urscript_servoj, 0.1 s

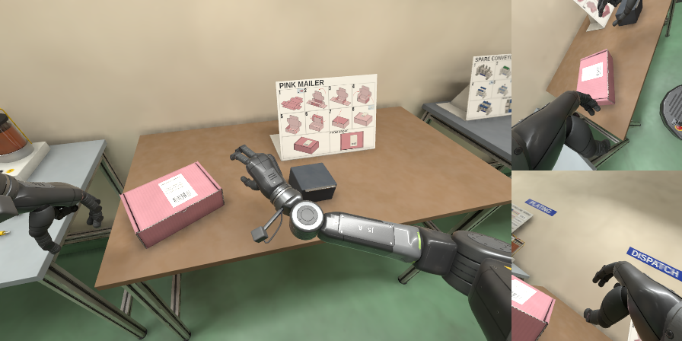R joints 55 34 -81 110 -48 -37 104, 514 42 181, 70 54 -47, 37 29 88, 52, tips 15 13 124, 24 80 125, 6 80 126, -10 40 66, -22 39 60. L joints 117 95 -103 131 90 -77 15, 309 353 196, -18 9 -98, -90 38 20, 57, tips 15 -11 124, 24 -83 125, 6 -83 125, -10 -41 66, -22 -39 59. Torso joints 337. Base. Head 0 42. Camera 79 2 575, 73 0 -68, 0 -100 0
servoj([0.9651, 0.5969, -1.4093, 1.9118, -0.8382, -0.6429, 1.8224]) # right
rq_move(117) # right
set_thumb([0.015, 0.013, 0.124]) # right
set_index([0.024, 0.080, 0.125]) # right
set_middle([0.006, 0.080, 0.126]) # right
set_ring([-0.010, 0.040, 0.066]) # right
set_little([-0.022, 0.039, 0.060]) # right
servoj([2.0384, 1.6534, -1.8040, 2.2930, 1.5627, -1.3356, 0.2582]) # left
rq_move(103) # left
set_thumb([0.015, -0.011, 0.124]) # left
set_index([0.024, -0.083, 0.125]) # left
set_middle([0.006, -0.083, 0.125]) # left
set_ring([-0.010, -0.041, 0.066]) # left
set_little([-0.022, -0.039, 0.059]) # left
set_torso([0.337])
set_base([0.000, 0.000, 0.0000])
set_head([-0.0010, 0.7338])

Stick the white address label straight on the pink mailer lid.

servoj([0.9652, 0.5966, -1.4099, 1.9124, -0.8372, -0.6442, 1.8209]) # right
set_middle([0.006, 0.081, 0.125]) # right
servoj([2.0372, 1.6491, -1.8039, 2.2891, 1.5640, -1.3394, 0.2580]) # left
set_thumb([0.015, -0.011, 0.125]) # left
set_middle([0.006, -0.084, 0.126]) # left
set_ring([-0.010, -0.041, 0.065]) # left
set_little([-0.021, -0.039, 0.059]) # left
